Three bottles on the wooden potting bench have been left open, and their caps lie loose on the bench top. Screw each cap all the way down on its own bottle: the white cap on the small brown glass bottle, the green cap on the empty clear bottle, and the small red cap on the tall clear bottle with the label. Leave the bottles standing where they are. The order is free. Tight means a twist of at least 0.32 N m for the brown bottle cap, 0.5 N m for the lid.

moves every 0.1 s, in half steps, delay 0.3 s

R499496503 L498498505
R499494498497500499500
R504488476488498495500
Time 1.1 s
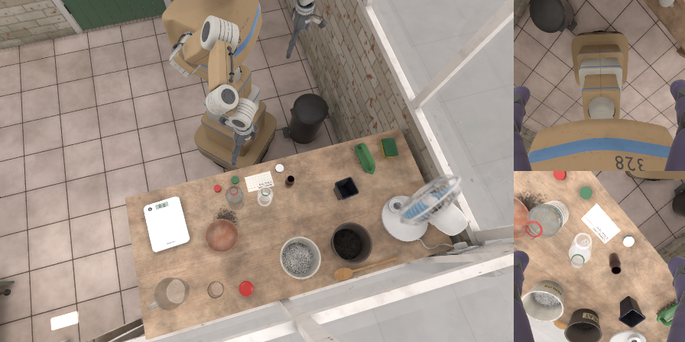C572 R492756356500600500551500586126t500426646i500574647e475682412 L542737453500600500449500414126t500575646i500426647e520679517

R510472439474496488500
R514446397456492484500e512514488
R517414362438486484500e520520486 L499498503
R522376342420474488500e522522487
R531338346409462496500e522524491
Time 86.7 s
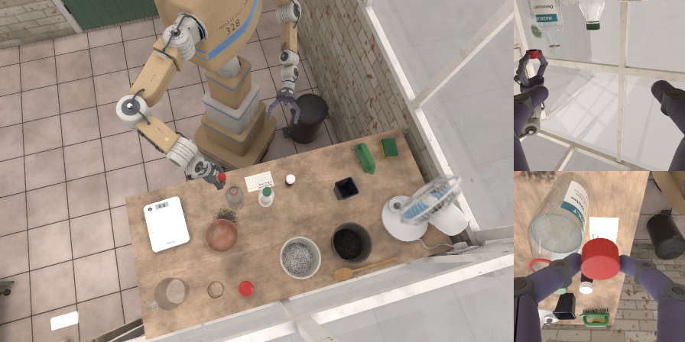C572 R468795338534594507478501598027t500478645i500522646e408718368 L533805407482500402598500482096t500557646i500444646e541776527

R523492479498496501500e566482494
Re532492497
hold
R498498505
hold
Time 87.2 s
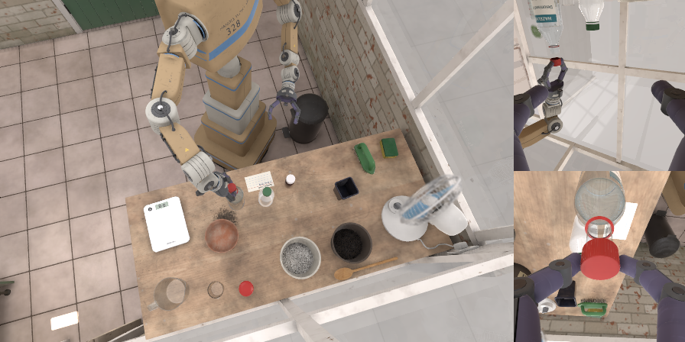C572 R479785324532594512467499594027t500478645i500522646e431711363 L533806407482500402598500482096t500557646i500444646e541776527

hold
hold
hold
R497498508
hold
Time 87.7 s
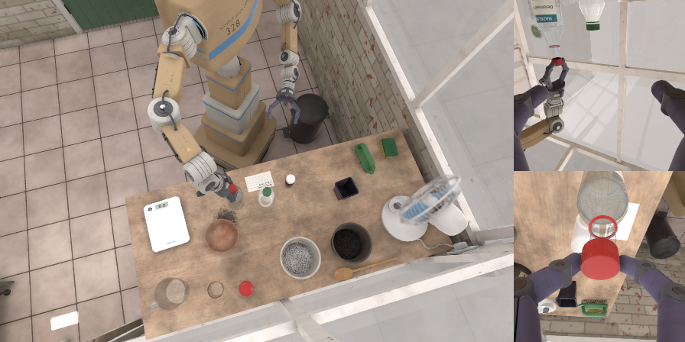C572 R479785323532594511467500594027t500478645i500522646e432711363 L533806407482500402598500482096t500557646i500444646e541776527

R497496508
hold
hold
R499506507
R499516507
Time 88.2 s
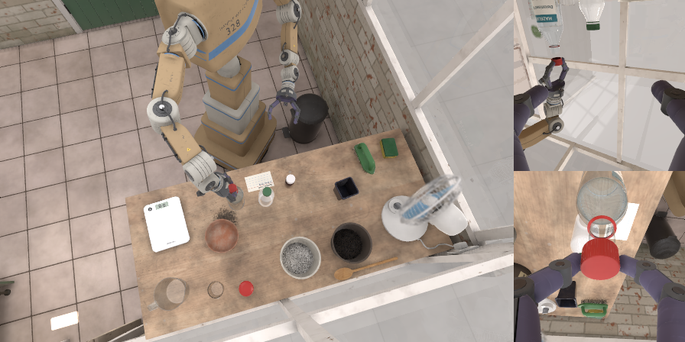C572 R479785324532594511467500594027t500478645i500522646e431711363 L533806407482500402598500482096t500557646i500444646e541776527

R501526506
R501532506
R501530506
R499522507
R498514505
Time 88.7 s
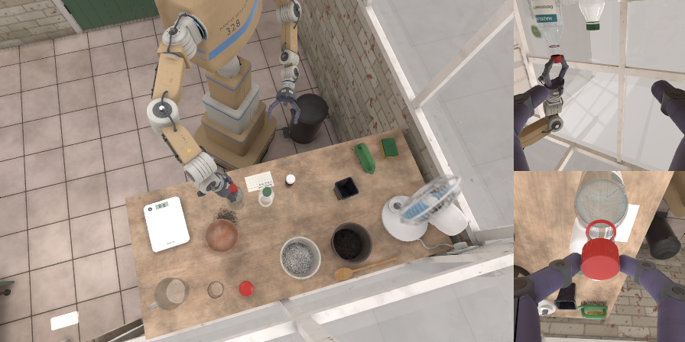C572 R480788324532594512467500594027t500478645i500522646e431713363 L533806407482500402598500482096t500557646i500444646e541776527

R498508505500504500500
R496504506500524500500
R496506506500548500500
R496506506498576501500
R496504506498592501500
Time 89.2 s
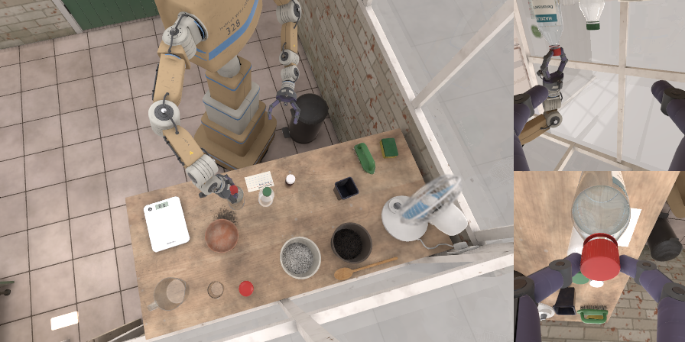C572 R480794324532594511467500594027t500478645i500522646e431715363 L533805407482500402598500482096t500557646i500444646e541776527

R499504507500602500500
R501504506502602499500
R501504506500604500500
R501506506500602500500e530494492 Le499500498
R503506505500602500500
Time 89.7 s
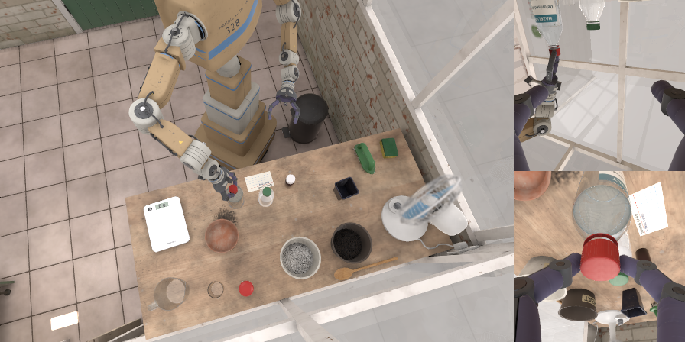C572 R480794325532594489532500595027t500479645i500522646e416718366 L532805407482500402598500482096t500557646i500444646e541776527

R502504504501594502500
R500500504501566502500
R500492504500536500500
R498476505500516500500
R502460508e509480500
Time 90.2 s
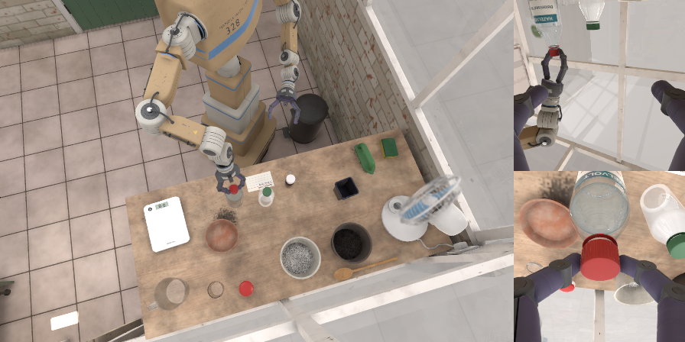C572 R480794325511594468595500533027t500478645i500522646e423717364 L533805407482500402598500482096t500557646i500444646e541776527

R511456517499498498500e507474501
R519464529498492501500e513474500
R530474543498488501500e518476500
R542480553500484500500e529476499
R551486566502480499500e536472500
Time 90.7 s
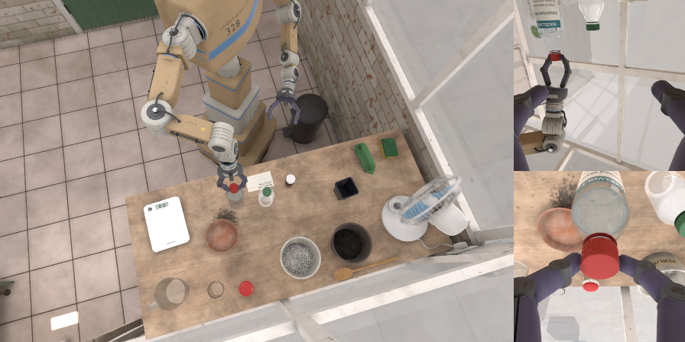C572 R481789326506594467598500517027t500478646i500522646e427713363 L533805407482500402598500482096t500557646i500444646e541776527

R561486579502474499500e546466502
R571484594500470500500e558464505
R579484601500468500500e571470507
R586484609500464500500e582472513
R585484612502464499500e585476518
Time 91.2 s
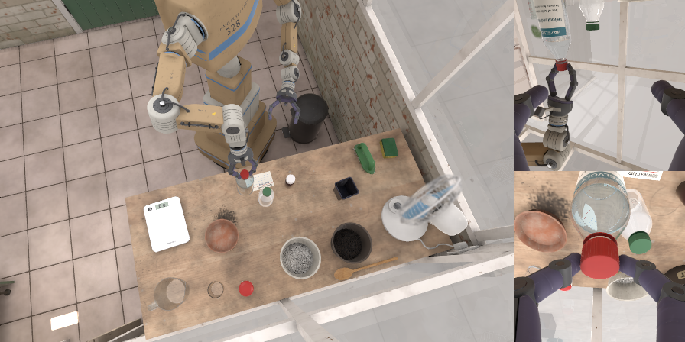C572 R491786338510594468595500531027t500478646i500522646e434706363 L533806407482500402598500482096t500557646i500444646e541776527

R579484615502464499500e588468528
R573484616502464499500e587468535
R563484618502464499500e582474540
R556484617502466499500e579486541
R544486601500472500500e565490537
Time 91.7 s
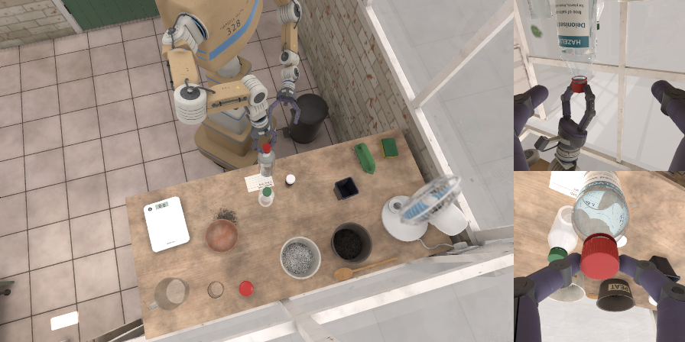C572 R515783367521594473580500561027t500478646i500522646e456698368 L533806407482500402598500482096t500557646i500444646e541777527

R536488590500474500500e556492537
R524488575502478499500e540492531
R513490563502484499500e530494525
R506490548502488499500e523496520
R503492534500492500500e516498514
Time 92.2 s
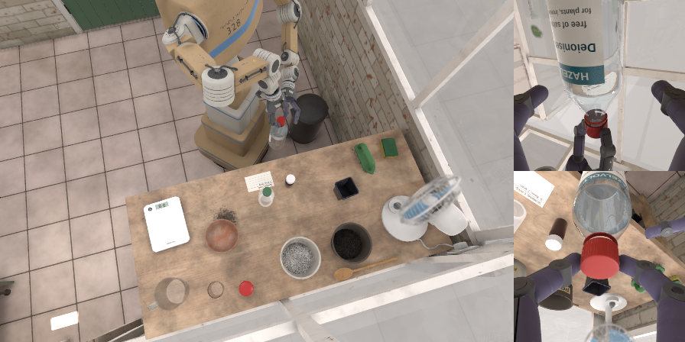C572 R529781395527594479559501580027t500478646i500522646e475693378 L533806407482500402598500482096t500557646i500444646e541776527

R500492518500496500500e508500507
R499492507e504502504
Re501500502
hold
hold
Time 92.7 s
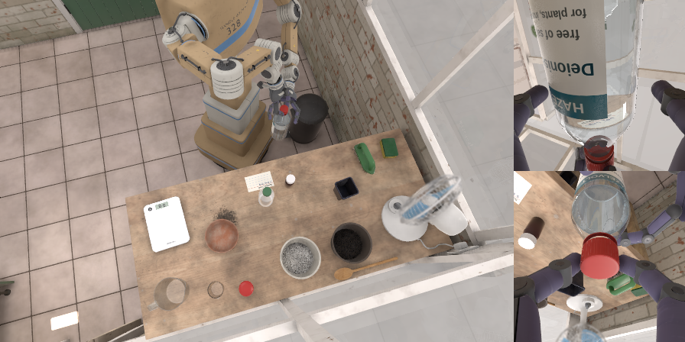C572 R532781406529594483551500586027t500478646i500522646e480692382 L533806407482500402598500482096t500557646i500444646e541777527

hold
hold
hold
hold
R496494502
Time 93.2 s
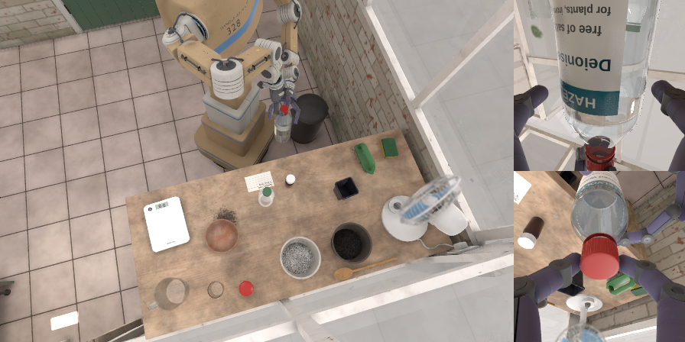C572 R532781406529594483551500586027t500478646i500522646e480692382 L533806407482500402598500482096t500557646i500444646e541777527

hold
hold
hold
Rt500525489i500463481 L496496502t500494500i500505500
Rt500526488i500461479 L496496500
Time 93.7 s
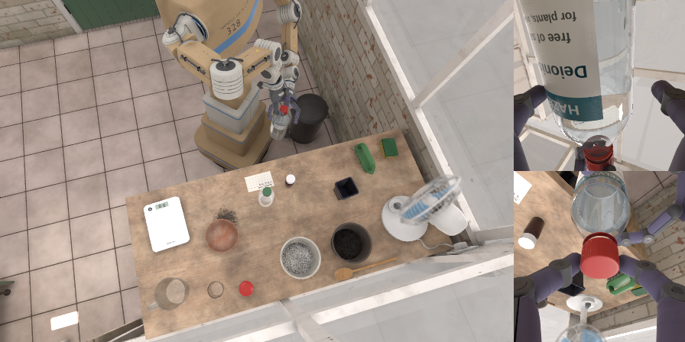C572 R532781405529594483551500586027t500478646i500522646e480692382 L533806407482500402598500482096t500557646i500444646e541777527

Rt500527487i500460478 Li500505500
Rt500528487 Li500506500
Lt500493500i500505500
Lt500492500i500501500
Lt500496500i500512500
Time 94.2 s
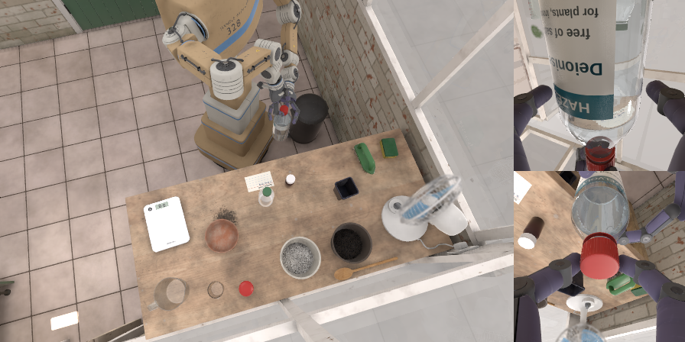C572 R532781405529594483551500586027t500478646i500521646e480692382 L532806407482500402598500482087t500551646i500448646e540776526

Lt500487499i500528497
Lt500477497i500541491
Lt500472495i500542488
Lt500467493i500543486
Lt500467492i500543486
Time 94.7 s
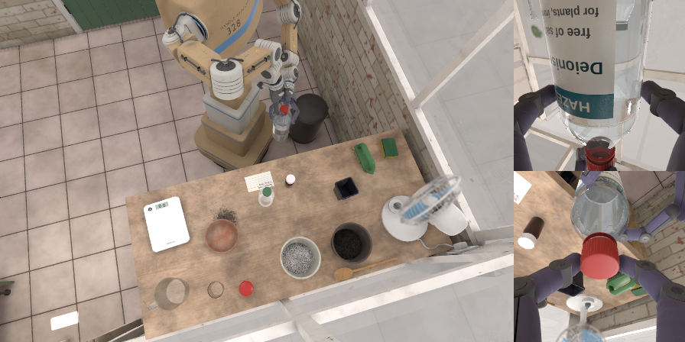C572 R532781405529594483551500586027t500478646i500522646e480692382 L532806407482500402598500482071t500545646i500457646e540776526

hold
Lt500470493
hold
hold
hold
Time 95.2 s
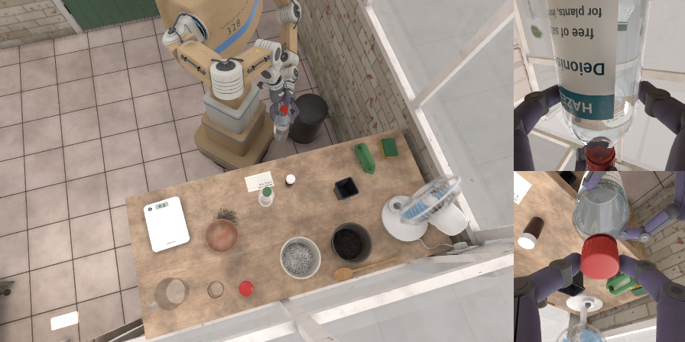C572 R532781405529594483551500586026t500478646i500522646e480692382 L532806407482500402598500482062t500541646i500462646e540776527

R499496503
R499498503
R498500505
R498500505
R497500504
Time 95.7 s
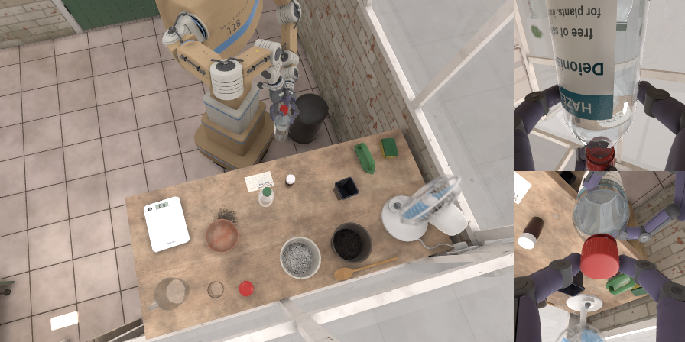C572 R532781405529594483551500586026t500478646i500522646e480692382 L532806407482500402598500482061t500540646i500462646e540776526

hold
hold
hold
hold
R500502504t500521492i500469486
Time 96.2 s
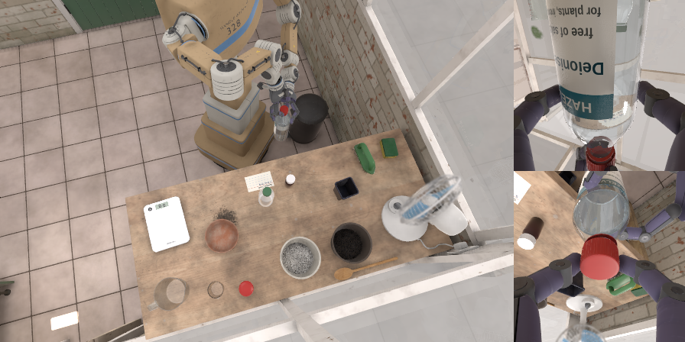C572 R532782405529594483551500586026t500478646i500522646e480693382 L532806407482501402598500482061t500540646i500462646e540776526

Rt500507498i500489497
R497500504t500499500i500501500
Rt500497500i500503500
Rt500495500i500504500
Rt500489500i500510500
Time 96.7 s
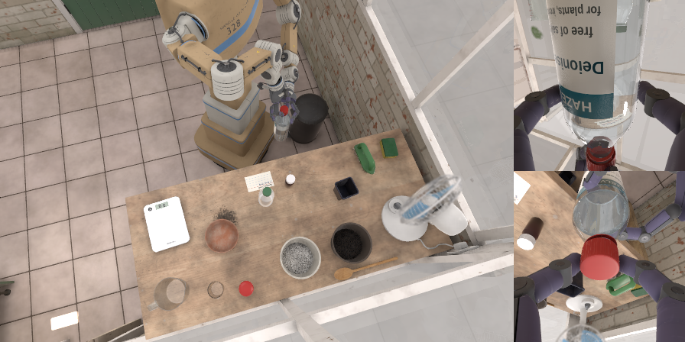C572 R532782405529594483551500586027t500478646i500522646e480693382 L532806407482501402598500482061t500540646i500462646e540777526

Rt500491500
Ri500506500
Rt500499500
hold
hold
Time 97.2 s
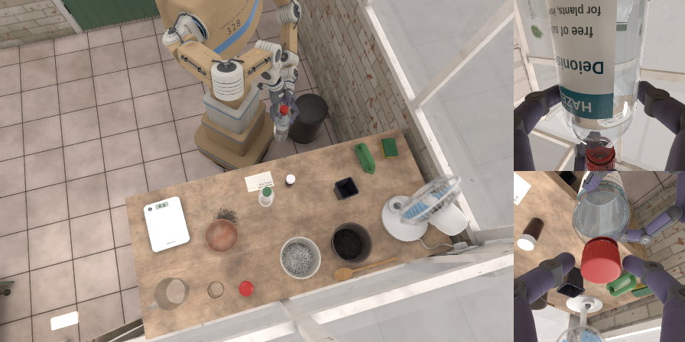C572 R532782405529594483551500586047t500467646i500531647e480693382 L532806407482500402598500482061t500540646i500462646e540776526

hold
R500496504501496502500
R501494502505478515500
R503492501513456531500
R504490500512434543500
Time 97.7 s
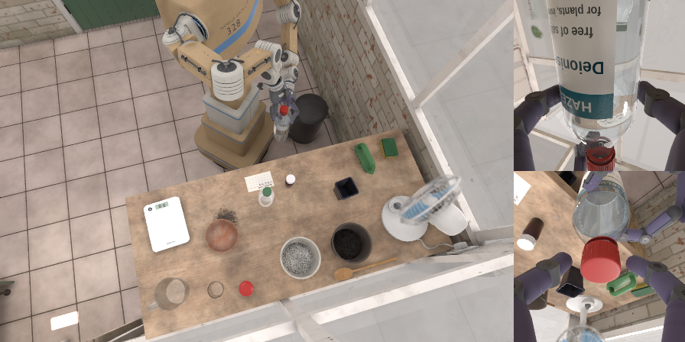C572 R532782405529594483551500586050t500466646i500533647e480693382 L532806407482500402598500482061t500540646i500462646e540776526

R505490502509416545500e541486542
R503492505502400530500e537480544
R501494506499390512500e518482527
R496496504499386503500
R495498503500386500500
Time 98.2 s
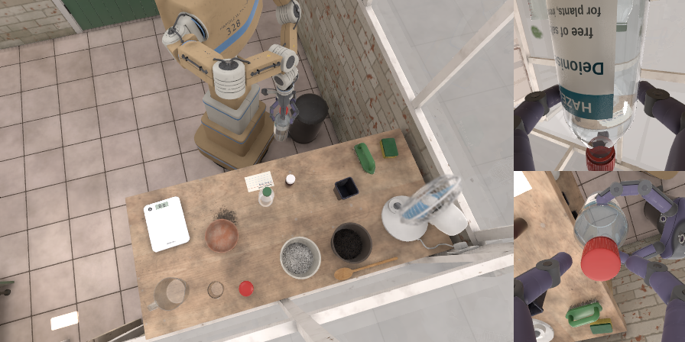C572 R532781405505600499508501600050t500466646i500533647e483692385 L532806407482501402598500482061t500540646i500462646e540776526

R496498502500386500500
R499498503500386500500
R500496504499386498500
R498496505499388498500
R497496504500384500500e504496507
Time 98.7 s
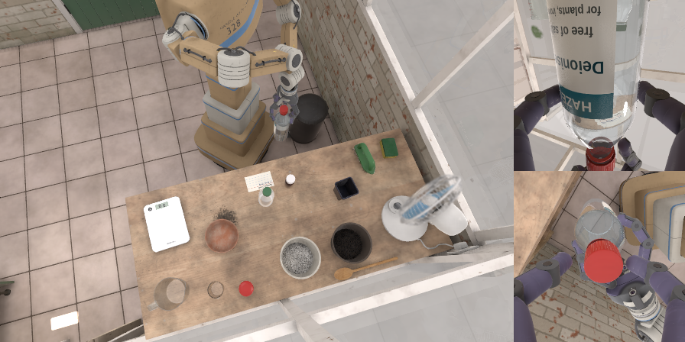C572 R532781405500600500420500560050t500466646i500533647e485688389 L532806407482501402598500482061t500540646i500462646e540776526

R499496503500384500500e505504502
R499498503500386500500
R497498504500386500500e503504501
R497498504500386500500
R497498504499388498500e504508498
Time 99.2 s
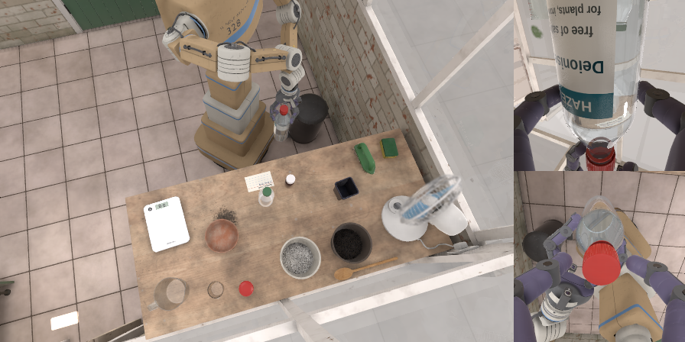C572 R532781406500600500407500462050t500466646i500533647e485685391 L532806407482501402598500482061t500540646i500462646e540776526

R499496503499398498500
R497496504500416500500
R498496505500452500500e506504504
hold
R499498503500498500500
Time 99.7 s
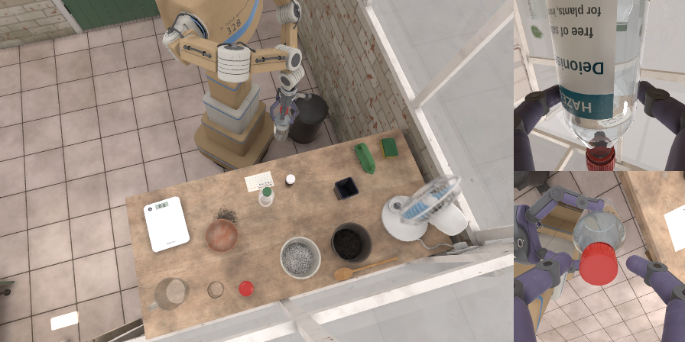C572 R532781405500600500481500402050t500466646i500533647e485685391 L532806407482500402598500482061t500540646i500462646e540776526

hold
hold
R493500504
R491502504t500505500i500495500
R493502504
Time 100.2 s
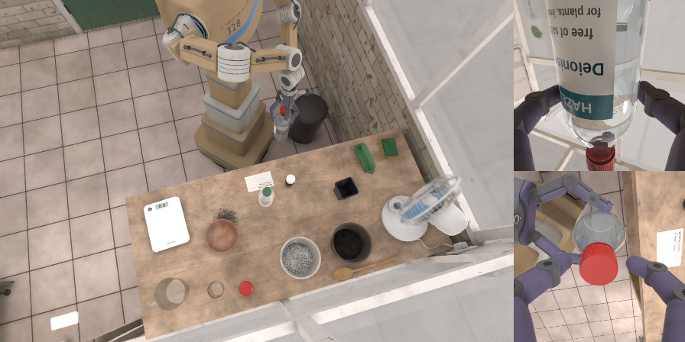C572 R532781405500600500503500400050t500466646i500533647e485685391 L532806407482500402598500482061t500540646i500462646e540776526

Rt500505500i500495500
Rt500505500i500495500
Rt500505500i500495500
Rt500505500i500495500
Rt500505500i500495500
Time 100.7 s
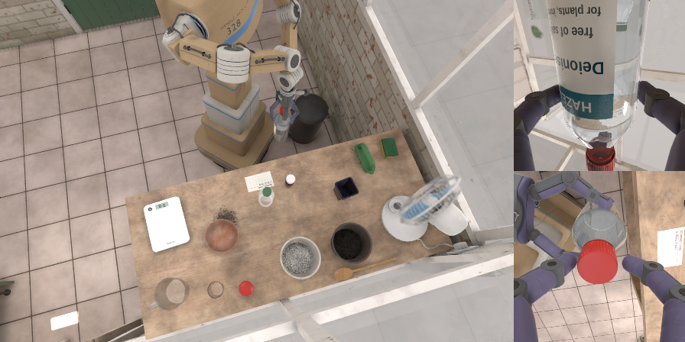C572 R531782405500600500502500400041t500471646i500529647e484686390 L532806407482501402598500482061t500540646i500462646e540776526

R497496504t500500501i500495500
Rt500512496i500482494
Rt500525489i500465483
R497498504500504500500t500535481i500454471
R497498504500528500500
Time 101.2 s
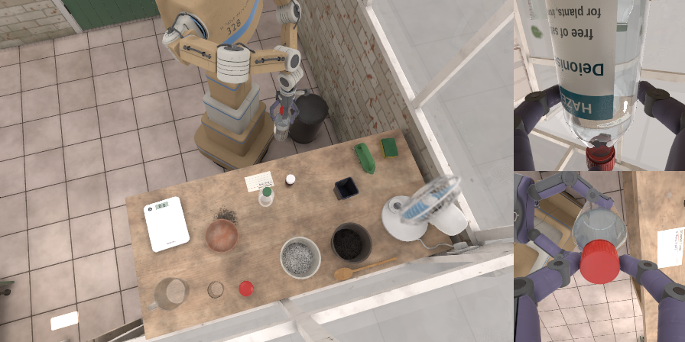C572 R531782405500600500502500400031t500476646i500524647e484685390 L532806407482501402598500482061t500540646i500462646e540776526

R500496504500558500500t500534482i500454471
R500496504500586500500t500531485i500456474
R499496503500604500500t500525489i500463481
R499498503500612500500t500519493i500471487
R497498504498612501500t500521492i500469486
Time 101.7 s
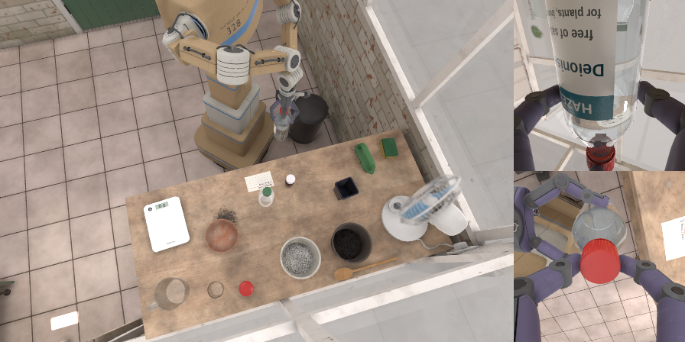C572 R531782405500600500482500402026t500479645i500522646e484687389 L532806407482500402598500482061t500540646i500462646e540776526

R497496504498614501500t500518494i500474489
R497498504500614500500t500521492i500469486e504516496
R497498504500612500500t500525489i500465482
R497498504498616501500t500522491i500469486e506504504
R497498504498616501500t500525489i500465482
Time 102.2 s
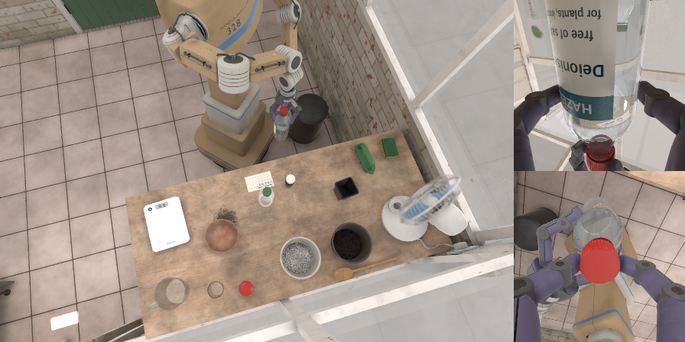C572 R531782405500600500408500461027t500478645i500522646e484692386 L532806407482501402598500482061t500540646i500462646e540776526

R498496505500612500500t500528487i500461479e504500504
R497498504501612502500t500531485i500457475e503496505
R497498504501612502500t500534482i500454471
R497496504500610500500e504500504
R497496504500608500500
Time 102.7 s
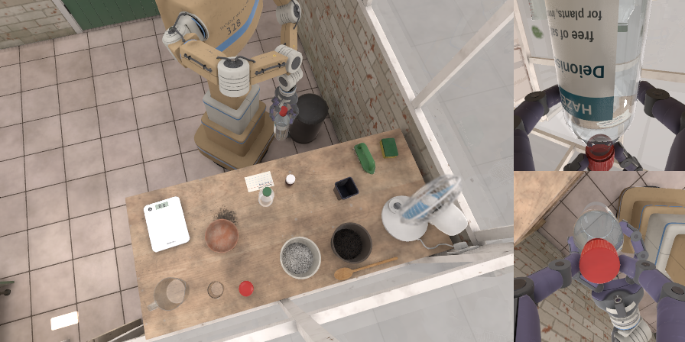C572 R531782405501600500419501559027t500478645i500522646e484693385 L532806407482501402598500482061t500540646i500462646e540776526

R497496504500596500500e504500504
R497498504500578500500e505496506
R497496504500550500500
R496496504500522500500
hold
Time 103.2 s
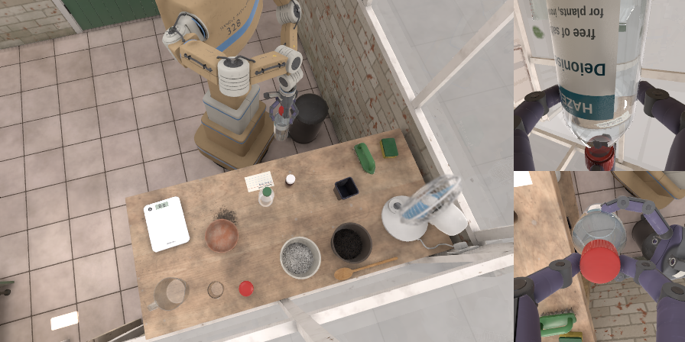C572 R531783405500600500501500600026t500479645i500522646e484693386 L532806407481500402598499481061t500540646i500462646e541776526

R497496504499504503500
R497496504
R497496504500504500500
hold
hold
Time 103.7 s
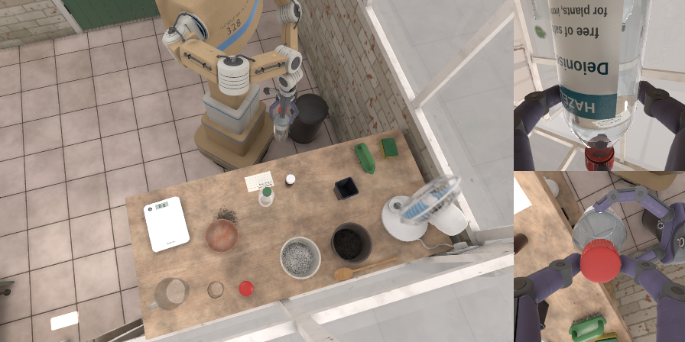C572 R531783405500600500522500598026t500479645i500522646e485693386 L532806407480500402598499480061t500540646i500462646e541776526

R496496504498510501500
R496496504498518501500
hold
hold
R497496504500504500500
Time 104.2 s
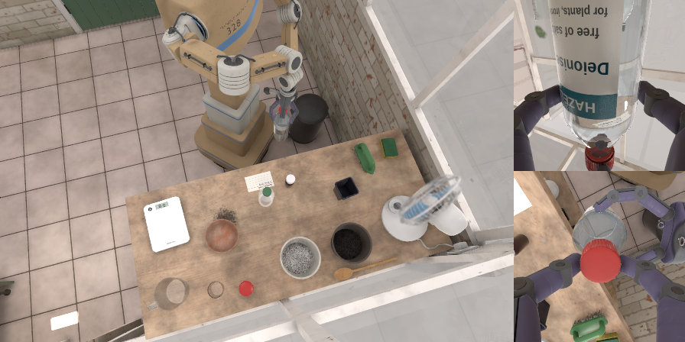C572 R531783405500600500524500597026t500479645i500522646e485693386 L532806407480500402598499480061t500540646i500463646e541776526

hold
R497496504500506500500
R497496504500512500500
R497496504500516500500
R497496504500514500500
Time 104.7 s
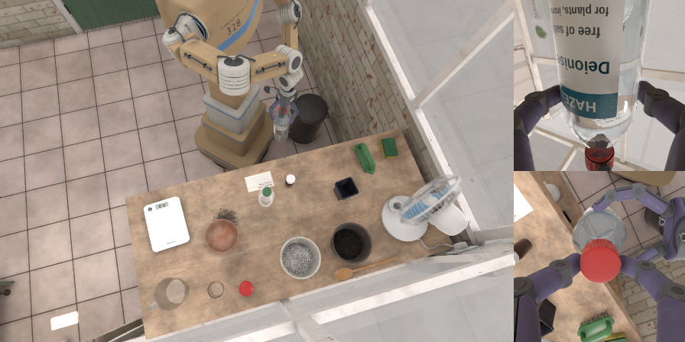C572 R531783405500600500529500596026t500479645i500522646e485693386 L532806407480500402598499480060t500540646i500463646e541776526

hold
hold
Rt500525489i500462481
Rt500509497i500486496
Rt500499500i500501500
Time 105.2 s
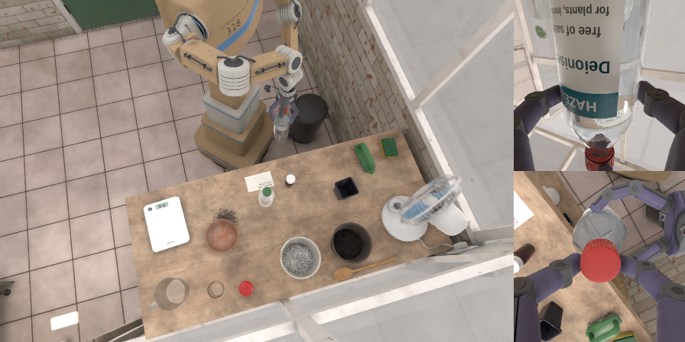C572 R531783405500600500535500594026t500479645i500522646e485693386 L532806407480500402598499480060t500540646i500463646e541776526

Rt500497500i500503500
Rt500495500i500504500
Rt500489500i500510499
Ri500509500
Rt500494501i500506500
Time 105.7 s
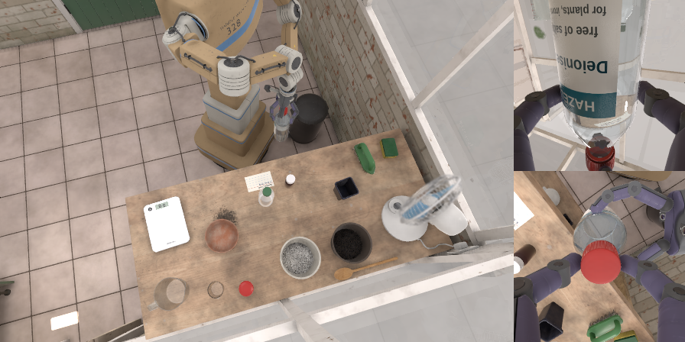C572 R531782405500600500536500593032t500476645i500525647e484693386 L532806407481501402598499481061t500540646i500463646e541776526

hold
hold
hold
hold
R497498504498502496500
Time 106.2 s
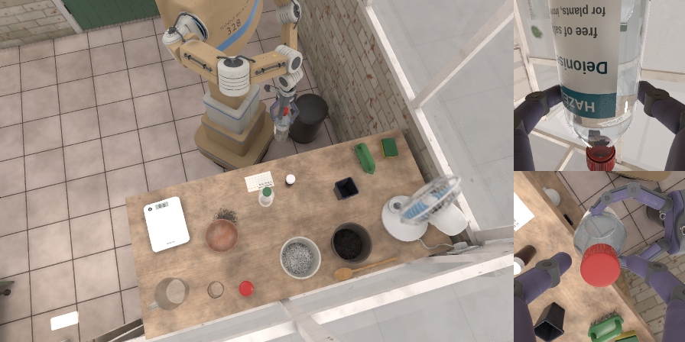C572 R531782405500600500537500593051t500466646i500533647e484693385 L532806407482501402598500482060t500540646i500463646e540776526

R494498505489512479500
R492498506480520459500
R490498507478522455500
R493496508483516466500
R499496507490510480500
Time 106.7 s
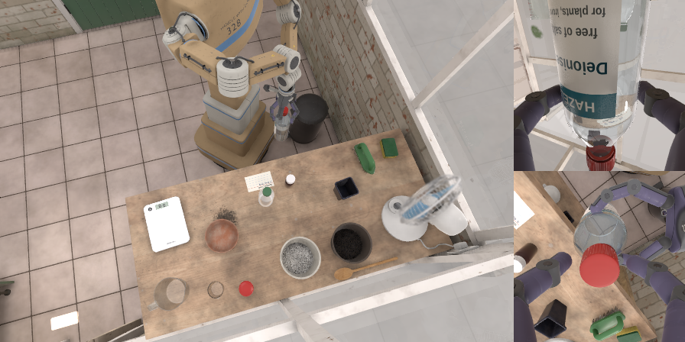C572 R531783405503600499538500592051t500466646i500533647e483693384 L532806407482500402598500482060t500540646i500463646e540776526

hold
R499498503
hold
Rt500504500i500496500
R501496502t500509498i500487498
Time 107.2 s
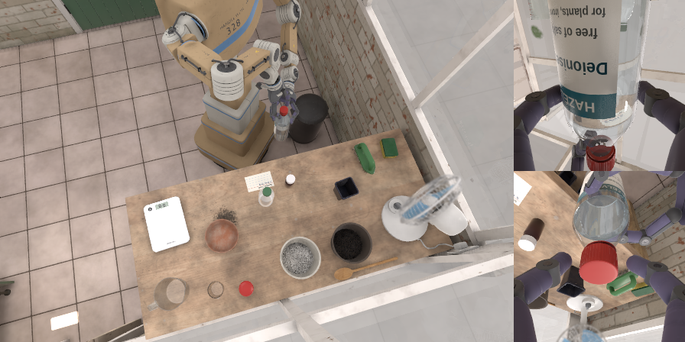C572 R531782406530594482551500586051t500466646i500533647e480693382 L532806407482500402598500482060t500540646i500463646e540776526

R504496500t500505500i500496500
Rt500505500i500496500
Rt500504501i500497501
Rt500505500
Rt500505500i500495500
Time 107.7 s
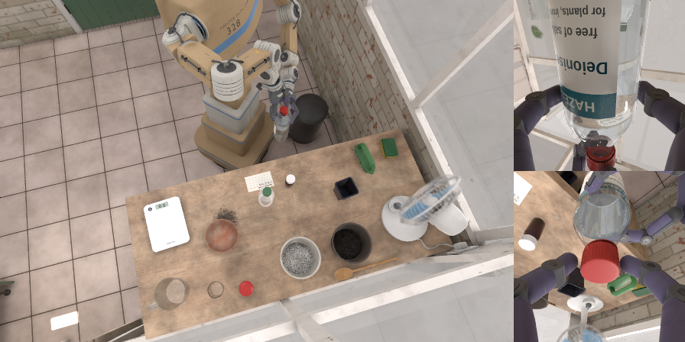C572 R531782405530594482551500586036t500473645i500526646e480693382 L532806407482500402598500482060t500540646i500463646e540776526

Rt500506498i500492498
Rt500518493i500472489
Rt500530485i500457476
Rt500533483i500453471
Rt500533482i500453470
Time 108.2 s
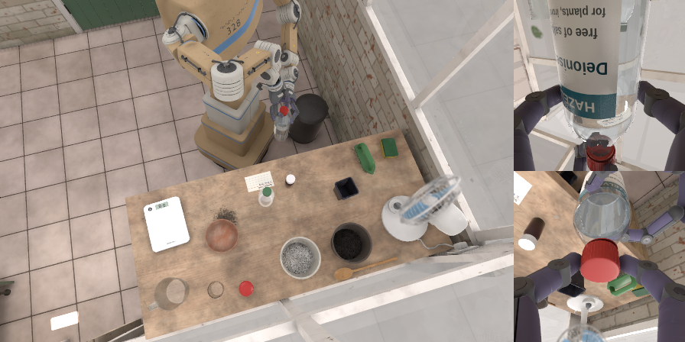C572 R531782405530594482551500586031t500477646i500524647e480693382 L532806407482501402598500482060t500540646i500463646e540776526

Rt500531485i500455474
Rt500525489i500462481
Rt500528487i500458477
Rt500531485i500454473
Rt500532483i500452470
